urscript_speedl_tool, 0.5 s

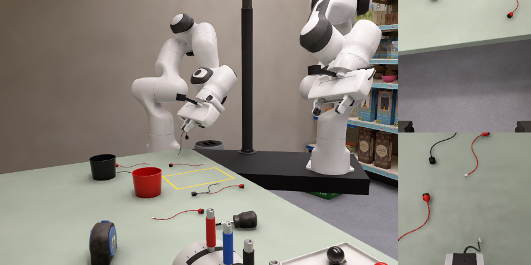R -57 262 1299, -62 68 -39, -52 0 85, 0. L 345 159 982, -51 78 -37, -36 19 91, 80. Camera 1223, -1 21 98, 100 3 0

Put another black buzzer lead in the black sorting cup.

speedl(in_tool([0.181, -0.018, 0.054, 0.05, -0.06, -0.05]), a=5) # right
rq_move(255) # right
speedl(in_tool([0.000, 0.000, 0.000, 0.00, 0.00, 0.00]), a=5) # left
rq_move(0) # left
